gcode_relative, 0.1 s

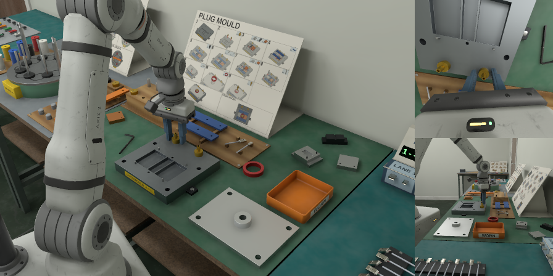R 426 291 45, 0 0 -100, -49 87 0, 33. Camera -23 -626 729, 43 71 -56, 84 -54 -4

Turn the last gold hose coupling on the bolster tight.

G91 G1 X0.0 Y0.0 Z0.0 A0.1 B0.0 C11.7 S33.4
